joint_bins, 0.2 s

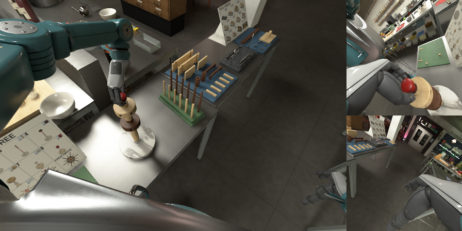R joints -5 76 -41 122 6 -53 104, 330 -378 282, 9 15 -98, 87 -49 0, 96, tips 15 -12 123, 21 106 124, 4 106 125. L joints 82 32 -105 48 115 -104 -152, 445 322 383, 0 0 -100, 98 21 0, 44, tips 15 -17 124, 21 -76 126, 4 -76 126. Torso joints 610. Base. Camera 83 19 857, 56 16 -81, 27 -96 0

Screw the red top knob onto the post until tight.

128 129 128 128 128 128 128 255 128 128 128 128 128 128 128 128 128 127 148 133 138 157 154 191 116 128 128 128 128 128 128 128 128 128 127 128 128 128
